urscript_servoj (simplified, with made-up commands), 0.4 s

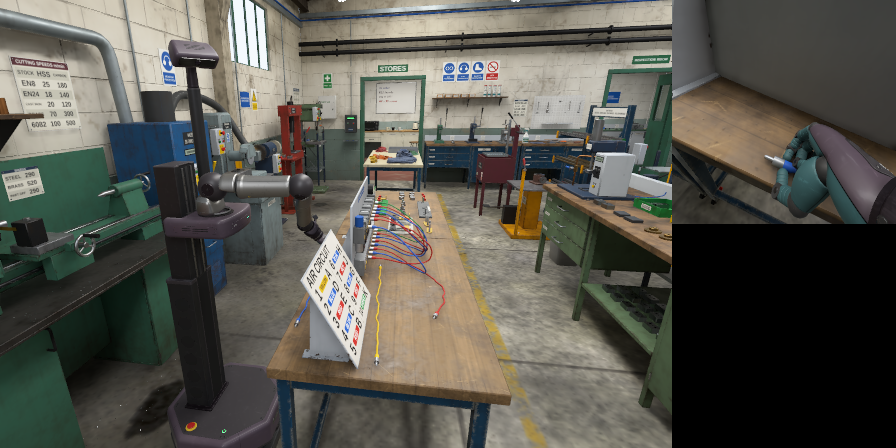R joints -6 90 48 96 31 -54 -35, 462 377 -4, 0 34 -94, 100 1 0, 3, tips 18 33 106, 18 59 108, 6 44 74, -10 40 66, -22 39 60. Torso joints 880. Base. Camera 793 -1305 709, -17 94 -31, 98 18 -2
servoj([-0.0984, 1.5666, 0.8461, 1.6754, 0.5450, -0.9354, -0.6174])
rq_move(246)
set_thumb([0.018, 0.033, 0.106])
set_index([0.018, 0.059, 0.108])
set_middle([0.006, 0.044, 0.074])
set_ring([-0.010, 0.040, 0.066])
set_little([-0.022, 0.039, 0.060])
set_torso([0.880])
set_base([0.000, 0.000, 0.0000])

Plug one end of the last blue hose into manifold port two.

servoj([-0.0989, 1.5700, 0.8442, 1.6751, 0.5432, -0.9355, -0.6158])
rq_move(255)
set_thumb([0.020, 0.053, 0.095])
set_index([0.023, 0.040, 0.096])
set_middle([0.006, 0.044, 0.069])
set_ring([-0.010, 0.040, 0.061])
set_little([-0.020, 0.039, 0.055])
set_base([0.000, 0.000, -0.0001])
